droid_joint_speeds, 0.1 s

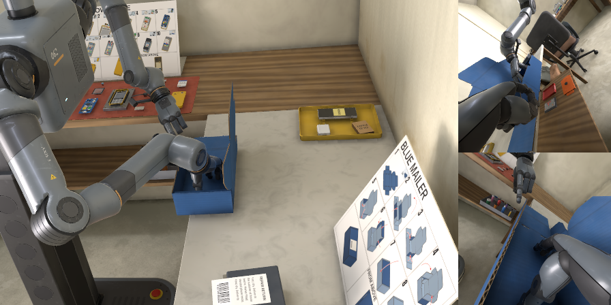R joints 24 42 -61 115 48 -50 -13, 415 7 817, 1 2 -100, 22 98 2, 96, tips 17 -13 122, 29 106 123, 6 108 124, -18 107 121. L joints -14 100 -53 137 77 16 -53, 296 253 830, 37 -13 -92, -35 90 -27, 0, tips 35 -77 95, 30 -110 120, 6 -40 64, -13 -38 60. Torso joints 716. Base. Camera 660 -1117 1686, -13 82 -55, 99 9 -10

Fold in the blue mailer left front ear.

[0.01, -0.02, -0.01, -0.01, -0.01, -0.01, 0.01, 0.00, 0.000, 0.000, 0.000, 0.000, 0.000, 0.000, 0.000, 0.000, 0.000, 0.000, 0.000, 0.000, 1.33, -0.15, -1.23, -0.61, -2.42, 0.05, 2.60, 1.00, 0.000, 0.000, 0.000, 0.000, 0.000, 0.000, 0.000, 0.000, 0.000, 0.000, 0.000, 0.000, -0.001, 0.000, 0.000, 0.00]
